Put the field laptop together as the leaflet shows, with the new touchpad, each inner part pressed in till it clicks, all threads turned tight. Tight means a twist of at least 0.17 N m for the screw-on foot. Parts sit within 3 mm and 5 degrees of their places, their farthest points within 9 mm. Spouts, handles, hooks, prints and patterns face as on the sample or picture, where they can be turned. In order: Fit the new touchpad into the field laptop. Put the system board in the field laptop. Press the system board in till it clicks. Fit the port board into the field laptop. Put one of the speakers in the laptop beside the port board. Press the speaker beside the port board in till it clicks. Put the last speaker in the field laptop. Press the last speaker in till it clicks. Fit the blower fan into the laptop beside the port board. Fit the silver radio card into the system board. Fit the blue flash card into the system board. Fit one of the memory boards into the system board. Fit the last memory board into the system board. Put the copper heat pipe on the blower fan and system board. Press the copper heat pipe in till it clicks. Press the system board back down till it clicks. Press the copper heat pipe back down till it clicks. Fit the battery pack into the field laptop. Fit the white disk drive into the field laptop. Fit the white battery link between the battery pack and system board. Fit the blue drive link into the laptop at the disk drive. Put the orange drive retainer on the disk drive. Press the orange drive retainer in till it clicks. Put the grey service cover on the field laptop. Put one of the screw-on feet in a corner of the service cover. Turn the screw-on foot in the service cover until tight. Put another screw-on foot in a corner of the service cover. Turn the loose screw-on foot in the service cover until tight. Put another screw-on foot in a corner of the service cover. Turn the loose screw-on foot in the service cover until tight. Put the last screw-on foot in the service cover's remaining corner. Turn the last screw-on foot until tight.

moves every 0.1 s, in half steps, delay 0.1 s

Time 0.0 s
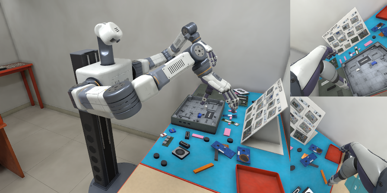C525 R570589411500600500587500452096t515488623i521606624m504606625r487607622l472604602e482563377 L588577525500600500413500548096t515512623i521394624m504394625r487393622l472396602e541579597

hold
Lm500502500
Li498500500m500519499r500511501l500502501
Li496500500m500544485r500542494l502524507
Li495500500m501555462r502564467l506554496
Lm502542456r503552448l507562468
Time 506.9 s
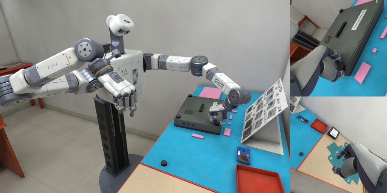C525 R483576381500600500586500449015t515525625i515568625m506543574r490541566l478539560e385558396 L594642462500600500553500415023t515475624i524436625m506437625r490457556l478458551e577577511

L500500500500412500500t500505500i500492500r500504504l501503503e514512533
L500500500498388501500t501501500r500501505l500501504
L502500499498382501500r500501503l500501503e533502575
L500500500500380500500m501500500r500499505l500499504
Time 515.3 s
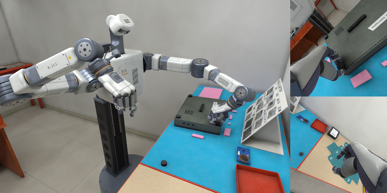C525 R483576381500600500586500449015t515525625i515568625m506543574r490541566l478539560e385558396 L594642461500600500583500445019t517471624i524436625m506438625r490457556l478458551e579581515

L499494503500490500500t499494498i499504499m500502499
L499478503500486500500t500501500i500499500m500499500
L496460500500482500500t500503500i501497500m500497500
L478442485500466500500t500504500i501495500m500495500
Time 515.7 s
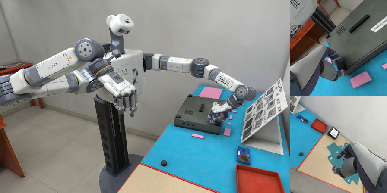C525 R483576381500600500586500449015t515525625i515568625m506543574r490541566l478539560e385558396 L594641462500600500587500450022t517473624i524436625m505437625r490457556l478458551e580581517

L453444468500450500500t499508500i500492500m500490500r500502504l501502502e512474523
L430462450500428500500t499506500l500501503
L414482439500414500500t498503500m501495500r500502507l501502506
L406496434500404500500l500501503e518498551
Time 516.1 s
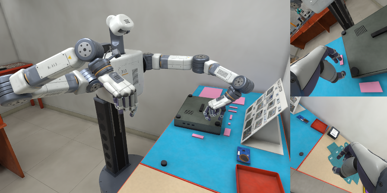C525 R483576381500600500586500449015t515525625i515568625m506543574r490541566l478539560e385558396 L582631453501600500600499492037t516480624i524428625m506427625r490459560l478460554e583577523

L405500432498402501500r500500504l501502503e516494546
L402504431498402501500r500500502l501501503e512490536
L403508433498404501500r500500502e508486527
L408512435498408501500r500500502e501470508
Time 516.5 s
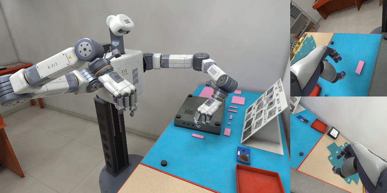C525 R483576381500600500586500449015t515525625i515568625m506543574r490541566l478539560e385558396 L564632440501600502584498554037t515480624i524427625m506427625r490459564l479461558e585575530

L414512437498412501500e493440488
L424512446498422501500e484426468
L434510455496434502500e474418457
L441512460496442500500e463414446
